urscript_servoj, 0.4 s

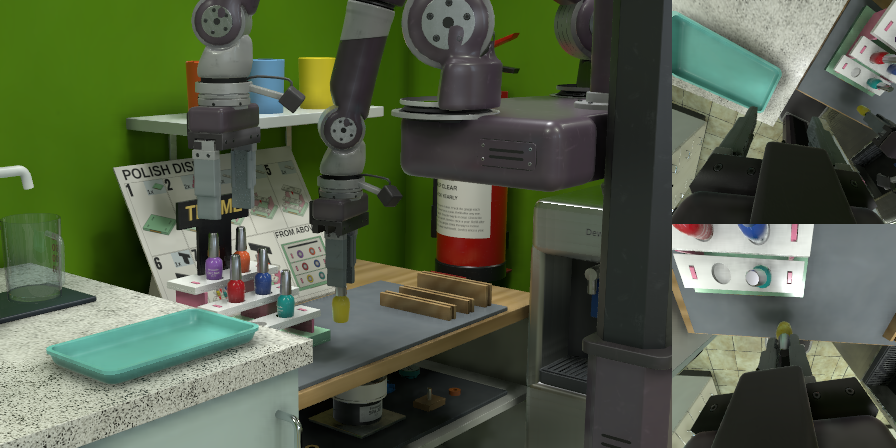R joints -46 45 35 86 -1 14 31, 321 81 126, 0 0 -100, 26 -96 0, 18. L joints 36 -1 49 111 1 22 -20, 278 349 277, 0 0 -100, 30 -96 0, 73. Torso joints 856. Base. Camera -646 1193 493, 65 -74 -19, -75 -66 0
servoj([-0.8038, 0.7913, 0.6044, 1.5003, -0.0095, 0.2447, 0.5465]) # right
rq_move(205) # right
servoj([0.6345, -0.0181, 0.8477, 1.9348, 0.0090, 0.3789, -0.3420]) # left
rq_move(57) # left
set_torso([0.856])
set_base([0.000, 0.000, 0.0000])

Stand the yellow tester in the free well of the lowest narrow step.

servoj([-0.8591, 0.9419, 0.4174, 1.2359, 0.0044, 0.5438, 0.5666]) # right
rq_move(231) # right
servoj([0.6313, -0.0199, 0.8475, 1.9366, 0.0080, 0.3784, -0.3378]) # left
set_base([0.000, 0.000, -0.0002])
